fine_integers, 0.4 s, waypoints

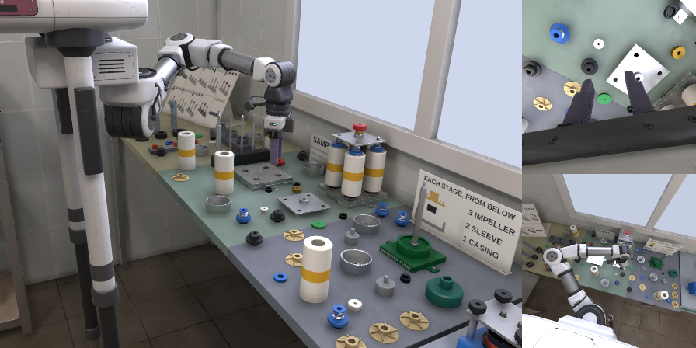R 607 -80 165, 1 0 -100, 69 72 0, 41. Base. Camera -38 -1109 588, 47 80 -36, 87 -49 4
60659,-7989,16524,11741,29058,-24,4106,0,0,0

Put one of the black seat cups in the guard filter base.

59821,-10930,12636,4874,31031,-78,4106,-9,17,1
